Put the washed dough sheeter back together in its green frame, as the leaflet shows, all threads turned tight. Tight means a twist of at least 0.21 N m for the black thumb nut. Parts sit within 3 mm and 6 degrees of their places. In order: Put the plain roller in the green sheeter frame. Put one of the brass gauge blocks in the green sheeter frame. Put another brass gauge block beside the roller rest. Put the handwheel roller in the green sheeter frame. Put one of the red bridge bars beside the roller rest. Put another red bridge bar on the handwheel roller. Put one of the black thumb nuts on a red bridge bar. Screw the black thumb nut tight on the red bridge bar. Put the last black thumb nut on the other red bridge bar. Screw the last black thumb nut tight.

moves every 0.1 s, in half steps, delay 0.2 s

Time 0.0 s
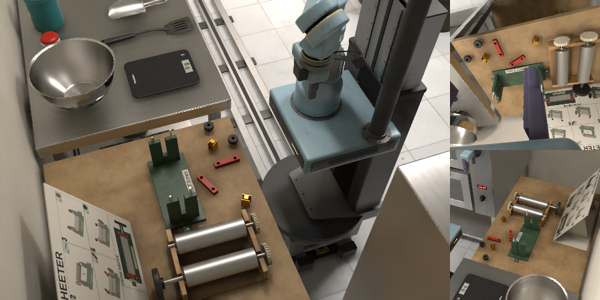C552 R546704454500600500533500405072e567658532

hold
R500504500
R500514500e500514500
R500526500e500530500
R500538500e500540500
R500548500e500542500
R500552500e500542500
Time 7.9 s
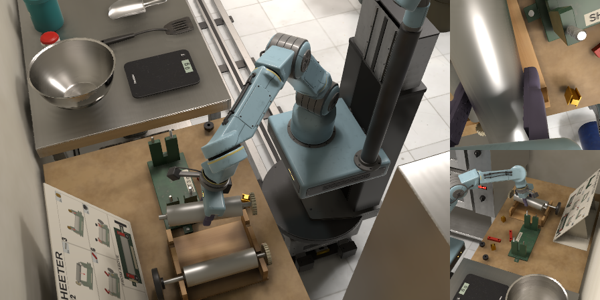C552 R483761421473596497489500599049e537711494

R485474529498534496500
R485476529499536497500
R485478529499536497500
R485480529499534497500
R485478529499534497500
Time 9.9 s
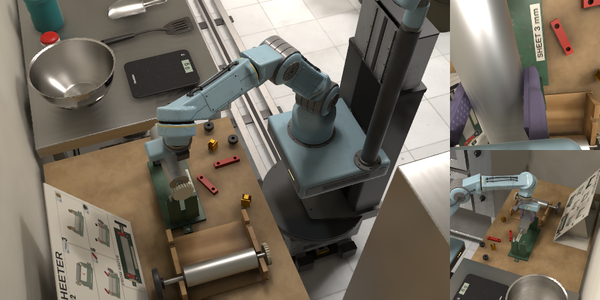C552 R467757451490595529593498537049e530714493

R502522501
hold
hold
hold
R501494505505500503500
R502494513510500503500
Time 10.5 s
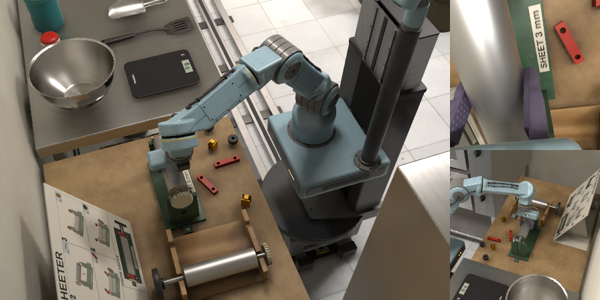C552 R467767452490595529594499534049e531713494

hold
hold
hold
hold
hold
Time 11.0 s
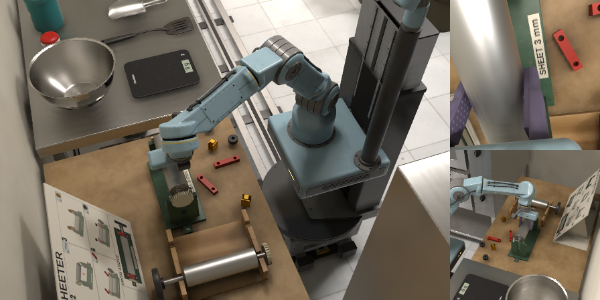C552 R467767454490594533594499534049e532714493

R500502500498500503500
R501512498500498504500
R501514498
R501516498
R500518500
R500522500
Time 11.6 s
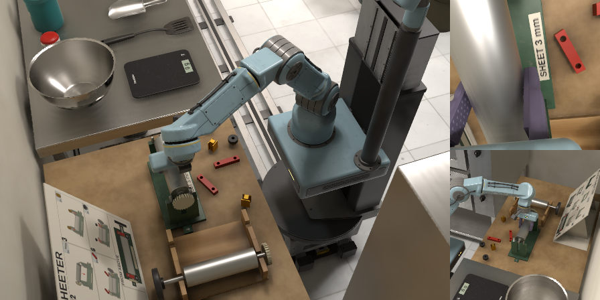C552 R467770454488594533594500535049e532713493

R501534498
R501540498
R501542498
R503540499
R501530498
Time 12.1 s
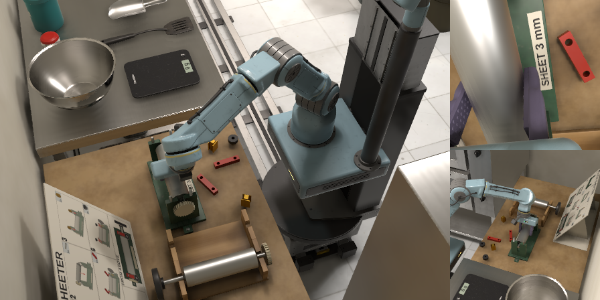C552 R467779454488594533594500534049e531715492

R501518498
R503506499
hold
hold
R500502500500500500510
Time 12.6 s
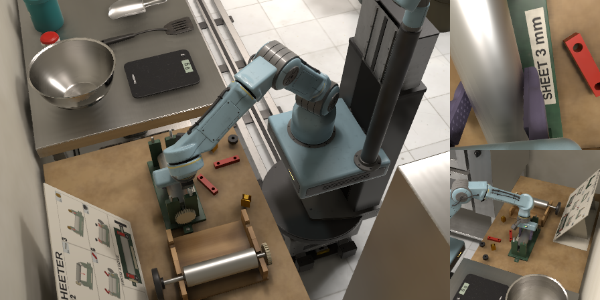C552 R467788454488594533594500534049e530716491

R500502500500500500508
R500502500
hold
R504490498
R508472491
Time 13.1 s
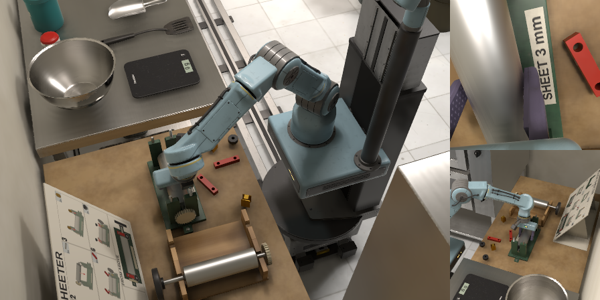C552 R467788454488594533594500534057e530716491

R512450488
R511434490498502499500
R513432505495510501476
R519442527489522503500
R524458542486528503500
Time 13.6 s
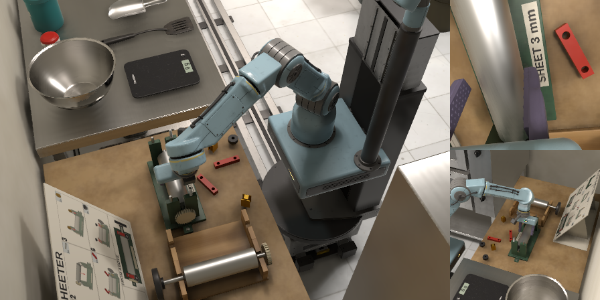C552 R469778452488594532594500534057e532714492

R524476545485532505500
R525488545485534505500
R525492545485532502500
R524496545486532501500
R525498545486532501500
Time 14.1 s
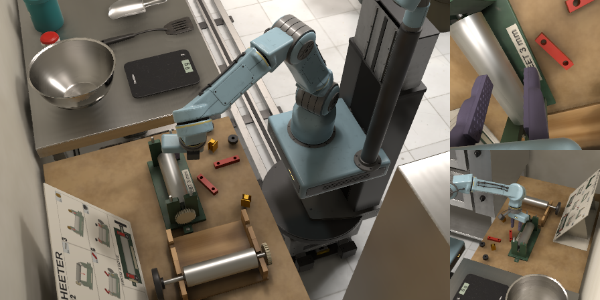C552 R476768462491597523599508507033e540705504

R525502545486532501500
R524504545487532499500
R525508545488532500500
R524514545487532499500
R525528545488532497500
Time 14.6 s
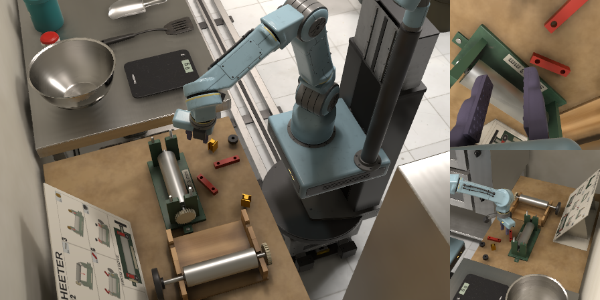C552 R483768474496599511597507475033e548698517

R523548544488532497500
R517556534490526497500
R509552520495514497500
R503540507498506499500
hold
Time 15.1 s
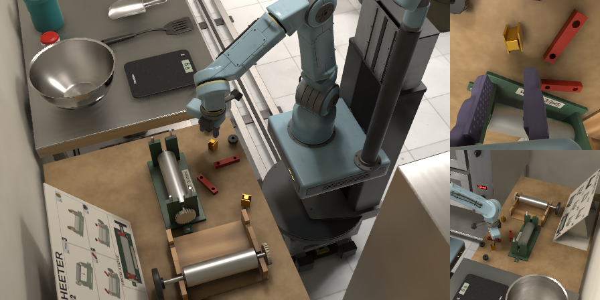C552 R489778486499600500585501448033e553695526

R500502500
hold
hold
R499520502503498499500
R499538502
R499538502500498500500
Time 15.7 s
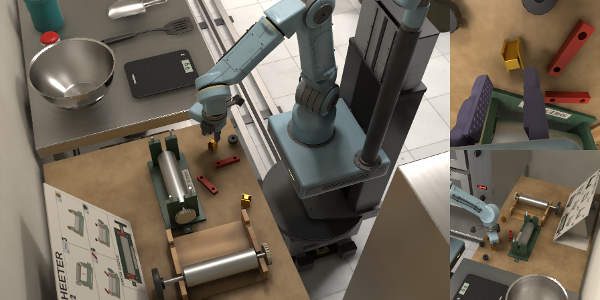C552 R489783486499600499584500445033e552696525

R498526503
R496514502
hold
R500498500500500500500
R500500500500500500476
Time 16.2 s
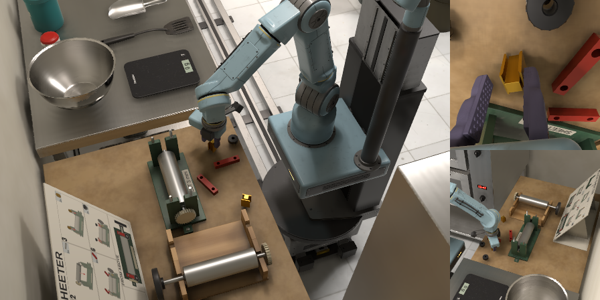C552 R489791487500600500585500447033e549697522

hold
hold
hold
hold
hold
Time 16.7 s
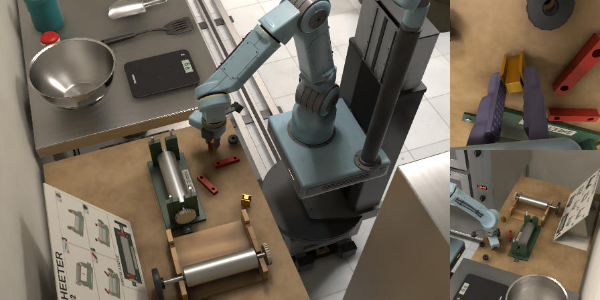C552 R489791487500600500585500447018e549697522

hold
hold
R500474500
R500446500
R500420500
R498404499
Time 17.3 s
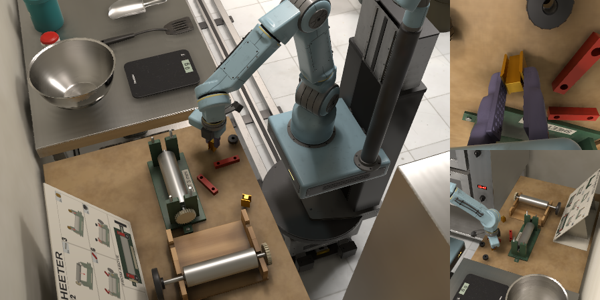C552 R489789487500600500585500447018e550696523

R497396498500502500500
R491398495500506500500
R477414488501514498500
R459432483501522498500
R444460476500528500500
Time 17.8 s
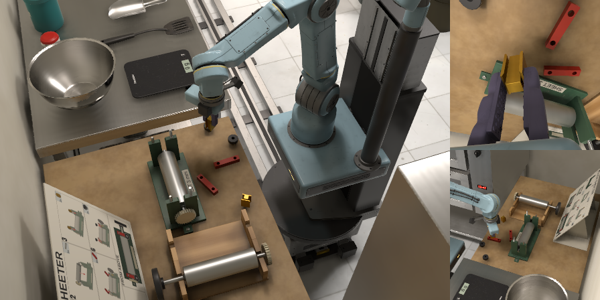C552 R488763487499600500583501445018e555694530

R436480471500534500500e456518446
R431490471500536500500
R432492469500536500500
R430490472500538500500
R433492472500536500500
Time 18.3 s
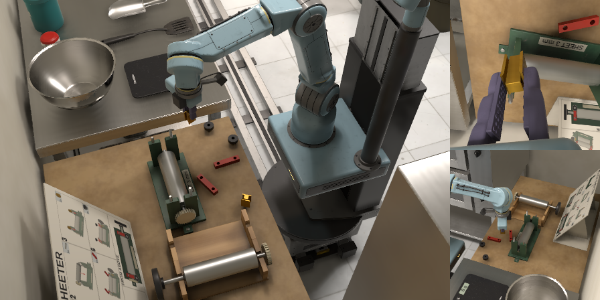C552 R473752480500600501565501424018e545698519

R439510473499532502500
R448532478499528502500
R468546488500518500500
R489546496
R498528499499502502500
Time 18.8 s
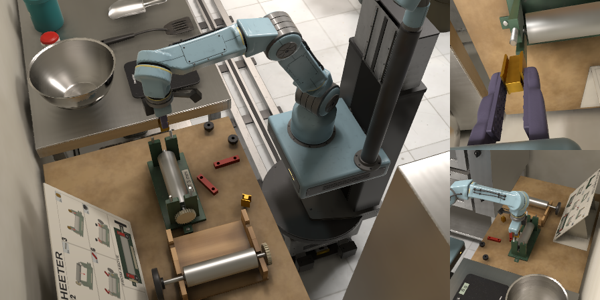C552 R456754473500600501538501407018e530707506

hold
hold
hold
R501508503
R501516505
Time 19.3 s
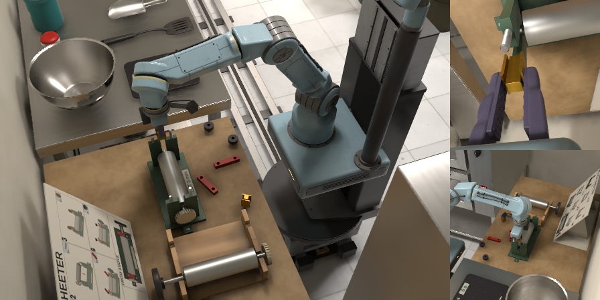C552 R454760472499600500535501406018e529708505

R500518504
R499520502
R500530500
R500538500
R500544500
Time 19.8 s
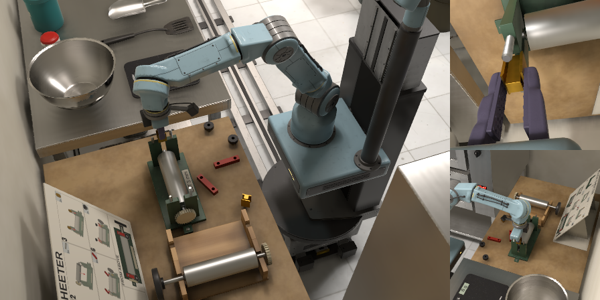C552 R454764473499600500535501406018e529708505

R500546500
R500536500
R502524501
R502512501
hold
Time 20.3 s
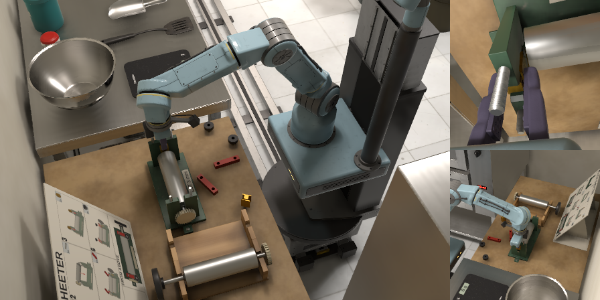C552 R454775473499600500535501406018e528709504

hold
R500500500499500497510
R500500500499500497508
R500500500500500500500
R500500500
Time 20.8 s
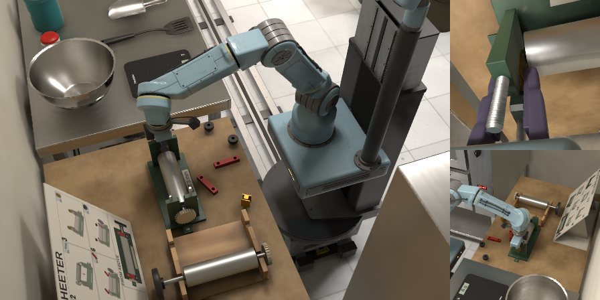C552 R454777473500600500535500406022e528709504

R500488500
R500470496
R503446495
R506426494500502500500
R522422487500508500507
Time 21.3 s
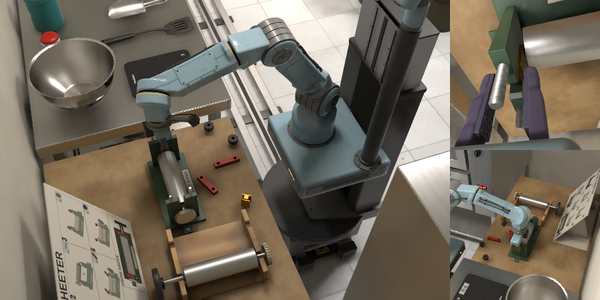C552 R454772473500600500535500406026e528709504

R547434472500514500500e537486496
R567464458500518500500
R580502452500522500500
R583528451501526498500
R586536449501526498500
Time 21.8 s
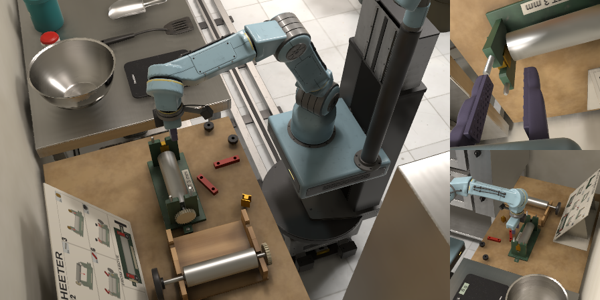C552 R466757465499600500523500403033e536706505

R584538450500524500500
R584536450500524500500
R583538451500524500500
R584540450500524500500
R583540451500524500500
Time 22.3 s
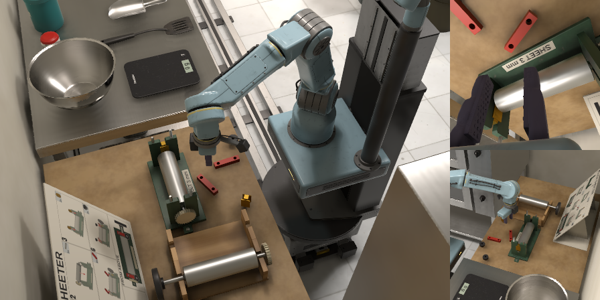C552 R489767451500600500499500400033e549702504

R579546454500524500500
R561550464498518499500
R538548479499510497500
R518534490501506498500
R507516497
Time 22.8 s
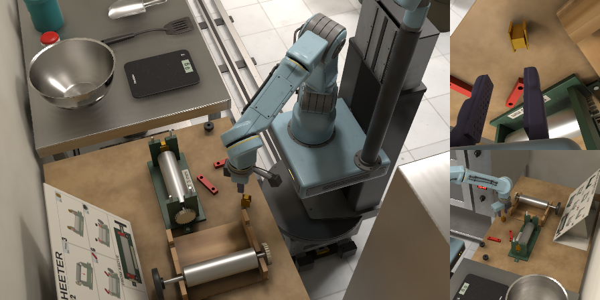C552 R508780439500600500479500402033e557703500

hold
hold
hold
R501510494
R503522488499498502500
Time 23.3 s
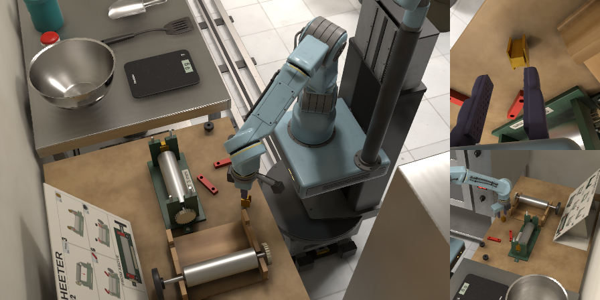C552 R510783439500600500478501403033e558703498

R503528490
R501526498500500500500
R501522503
R500516504
R501508503
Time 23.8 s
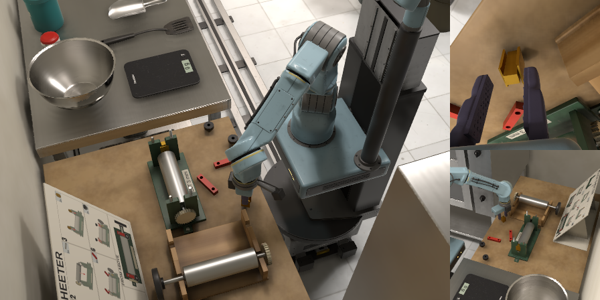C552 R510789437500600500478500402033e557705495

hold
hold
R500500500500500500477
hold
hold
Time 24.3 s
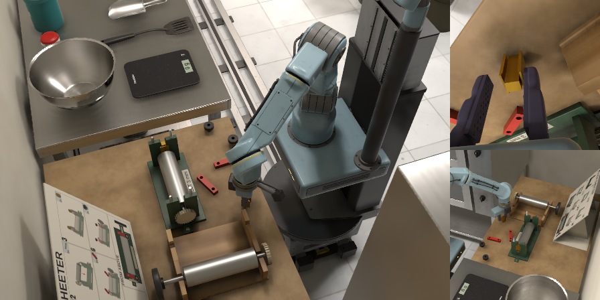C552 R510790438500600500478500402033e557705495

hold
hold
hold
hold
hold
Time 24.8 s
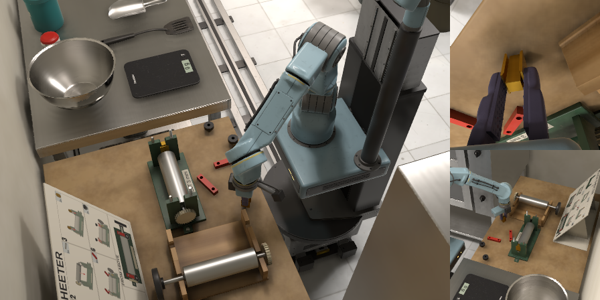C552 R510790438500600500478500402018e557705495

R500476500
R500450500
R500424500
R500410500
R499400502e508488521
R496400500500498500500
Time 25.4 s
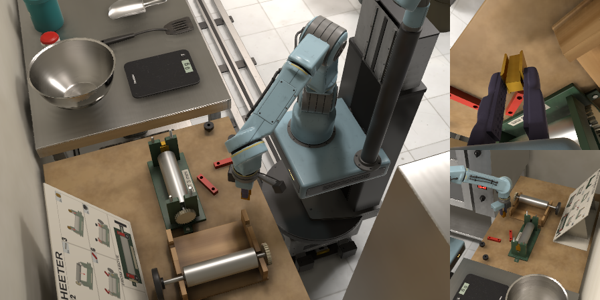C552 R510778438500600500478500402018e558703498

R495400497
R490402497500496500500
R481410493500492500500
R465430488500486500500
R440466480500476500500
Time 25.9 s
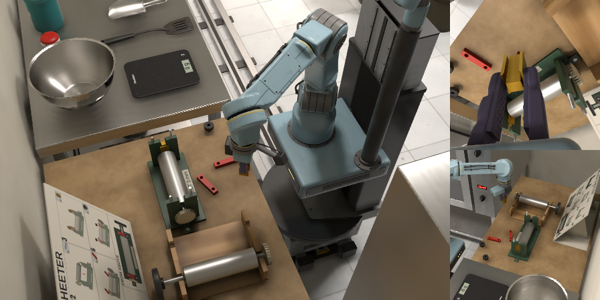C552 R509750437500600500481500402018e558701503

R422500475500468500500
R414516472500466500500
R413514474500464500500
R413514474500464500500
R416518473500466500500
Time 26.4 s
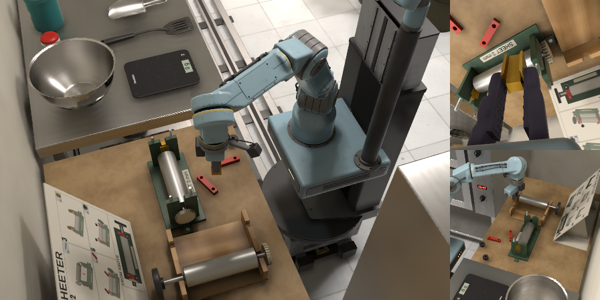C552 R490745432500600500507500400018e546709492

R427536478499472502500
R443554482499478502500
R470554492499488502500
R489548496500494500500
R500526500
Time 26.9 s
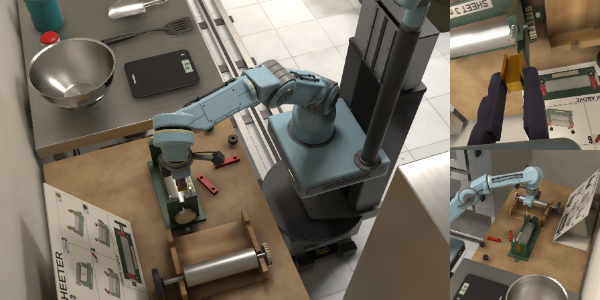C552 R471754426499600500534501406018e527724482

hold
hold
hold
R500508500498502499500
R501516498
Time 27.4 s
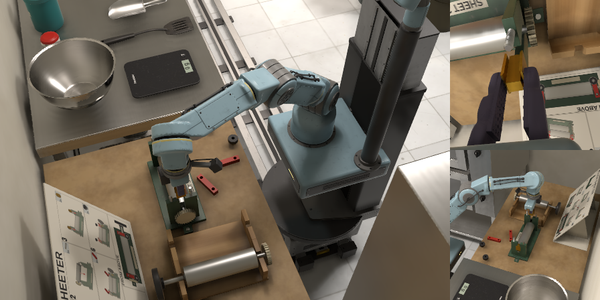C552 R470759426499600500535501406018e527723482

R500520500500502500500
R502522501
R500528500
R500538500
R500546500
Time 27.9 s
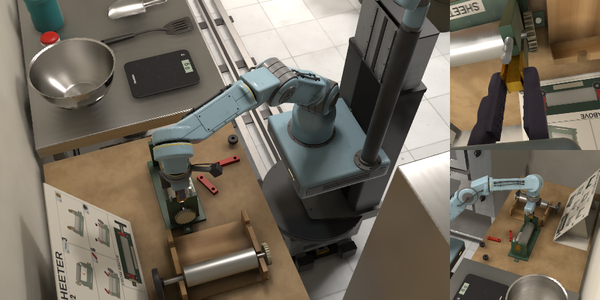C552 R470765426500600500534500406018e528722483

R502544501
R501534498
R501524498e509502493
R500512500
hold
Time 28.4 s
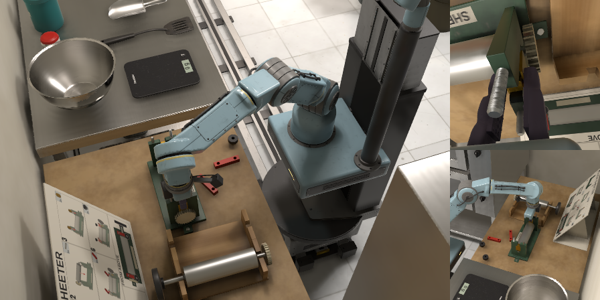C552 R470775426500600500534500406018e529722482

R500500500
hold
R500500500500500500510
R500500500500500500508
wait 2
R500496500
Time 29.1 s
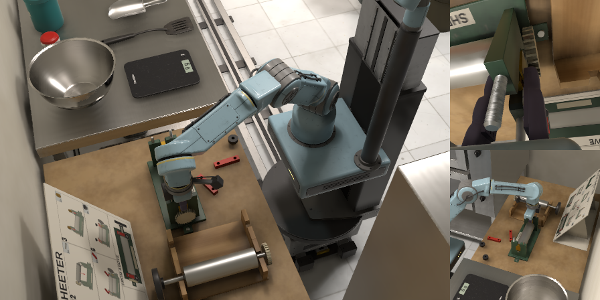C552 R470776426500600500534500406027e530722482

R501480498
R503458495
R508434491496500500500
R516422481490502501540
R535428460483502501540
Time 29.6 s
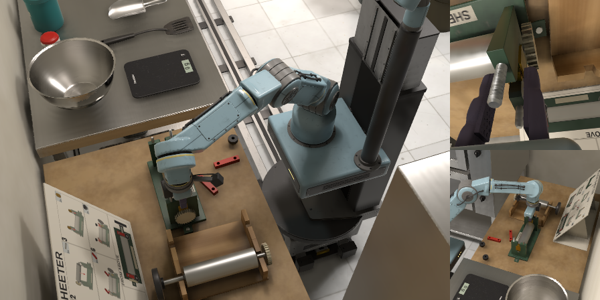C552 R471772425500600500534500406026e530722482

R553444438473504502539
R565464427467504501500
R567480423464504502500
R562508416467504501500
R553530415471504501500
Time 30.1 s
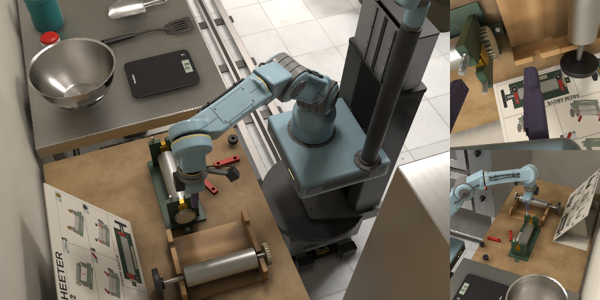C552 R482755412498598480531482407067e535718483

R534558423478504501500
R523572434486502501500
R507568453493502500500
R501552470
R499530486
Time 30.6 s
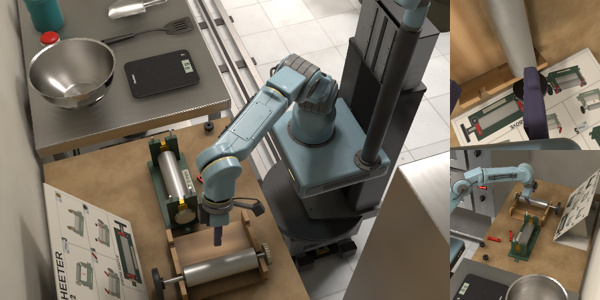C552 R494765391495591458529461413068e542718480

hold
hold
R500524488
R502544478499498497500
R502550473
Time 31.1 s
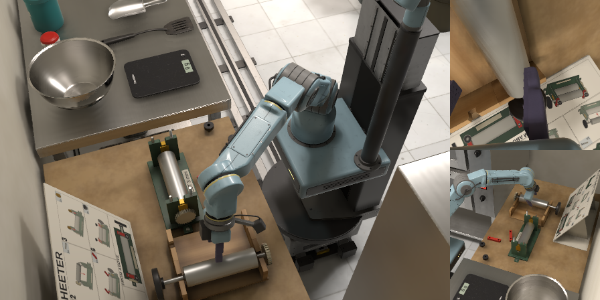C552 R494772387495590457528460413068e541721477

R500542481
R499534486
R498526492
R498512496
hold
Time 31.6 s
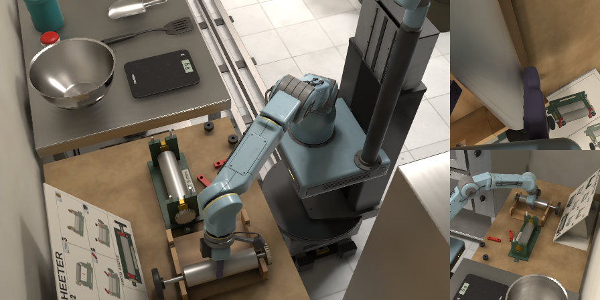C552 R494783381496590457529459413068e539727472

hold
R500500500500500500472
hold
hold
hold
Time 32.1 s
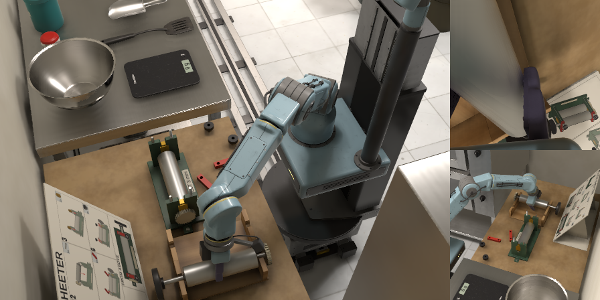C552 R494785381496590456529459413057e539728471

hold
hold
hold
hold
R500484500
R500464500
